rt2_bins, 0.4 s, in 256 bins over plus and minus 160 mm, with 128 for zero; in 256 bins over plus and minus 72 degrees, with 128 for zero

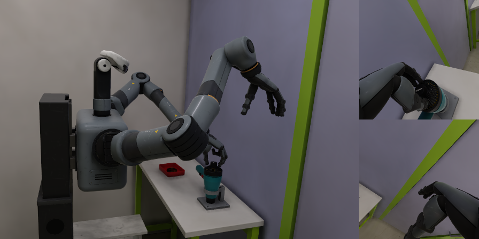R 540 -275 524, 0 0 -100, 100 0 0, 96, tips 17 -13 122, 29 106 123, 6 107 125, -18 107 121. L 560 88 208, 0 1 -100, -90 43 0, 41, tips 17 -18 124, 26 -76 125, 6 -76 124, -13 -40 67. Base. Camera -50 -1192 717, 31 92 -22, 95 -31 6

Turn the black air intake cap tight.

0 128 128 128 128 128 128 0 128 128 128 128 128 128 128 128 128 128 128 128 130 127 129 127 128 206 143 128 128 128 128 128 128 128 128 128 128 128 128 128 128 128
